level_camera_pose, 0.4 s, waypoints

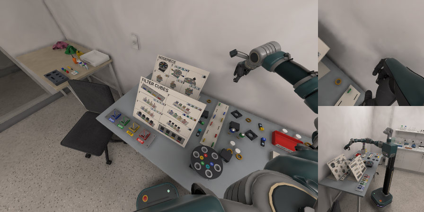R 449 406 538, -1 100 -1, 41 1 91, 25, tips 16 19 107, 16 75 107, 6 43 74, -10 40 66, -21 39 59. Base. Head -14 51. Camera 680, 0 78 63, 100 0 0
R612602385499600499541501591025t500500500i500500500m500500500r500500500l500500500 B500500500 E500500

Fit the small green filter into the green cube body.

R619640386500600500551500586026m500500499l500500499
